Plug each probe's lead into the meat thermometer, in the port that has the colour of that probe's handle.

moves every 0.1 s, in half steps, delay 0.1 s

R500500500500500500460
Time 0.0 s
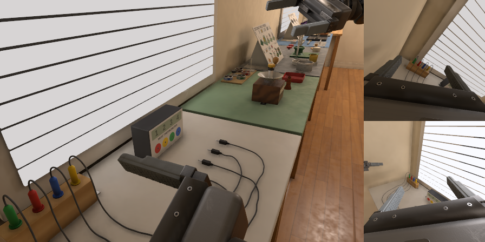C526 R555511396403511480478461589110e682507390 L478543288415507553547463580110e593545223

R486516504496504494460
R465542512490510484460
R446568516485514474500
R439582518485518468460
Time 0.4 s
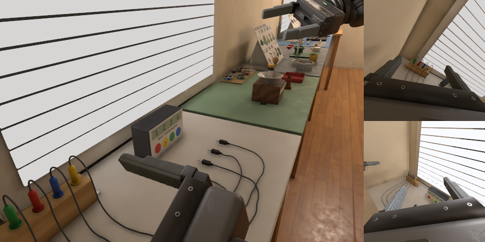C526 R549518398403518484479468592080e677511393 L478543288415507553547463580110e593545223

R438590516486520466460
R441590513486520466464
R445592508488520467500
R445594508490522467500
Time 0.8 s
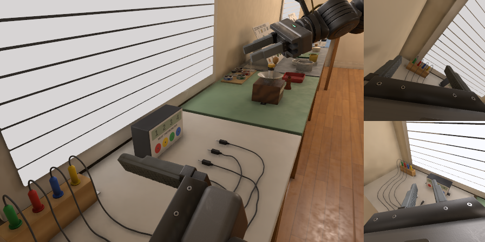C526 R537536401408539494486481597030e663520398 L478543288415507552547463580110e593545223

R448594504489524469500
R451594503489524469500
R454594500491526470500
R454594500491526470500
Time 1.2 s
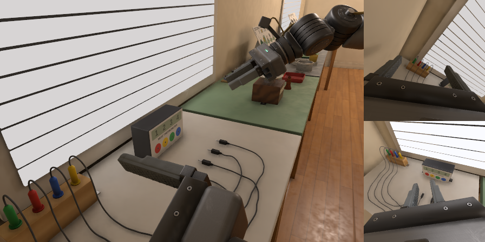C526 R526558402420559507502491600030e647530396 L478543288415507552547463580110e593545223

R459590497492530472500
R461586496491532476500e428550435
R469580492492532480500e438546423
R474572490493534483500e449534437
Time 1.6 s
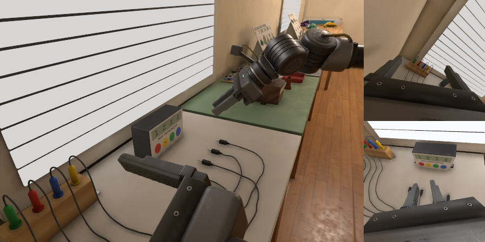C526 R519573401431570517519495598030e633539384 L478543288415507552547463580110e593545223

R481562488494536487500e461518464
R487550489494536494500e470508488
R494538492494536500500e478502503
R499530489495536503500e478500510
